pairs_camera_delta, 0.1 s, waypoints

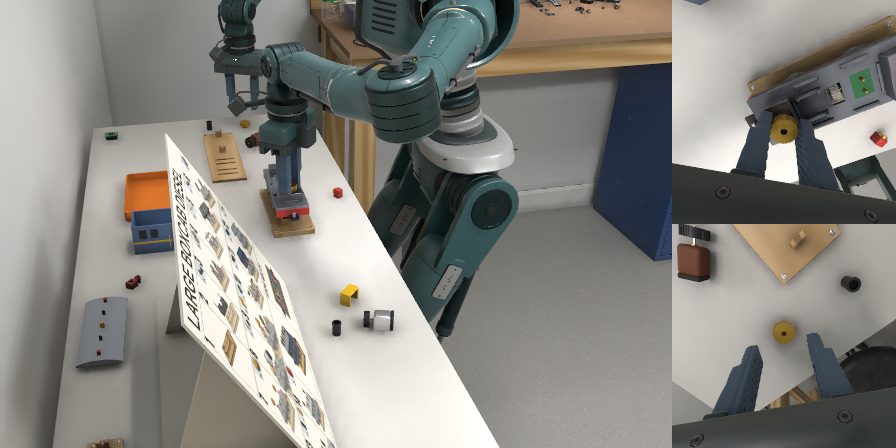R -209 -274 1648, 0 87 49, -97 -13 22, 42. L -79 -69 1235, 0 87 49, 42 -45 79, 23. Base. Camera 1485, 0 -87 -49

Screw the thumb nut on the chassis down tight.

R: position x=+0 y=-1 z=+0 | L: rotation rx=-0.1 ry=-0.2 rz=-0.2 grip=+10 | base forward=+0 left=+0 turn_left=+0.0
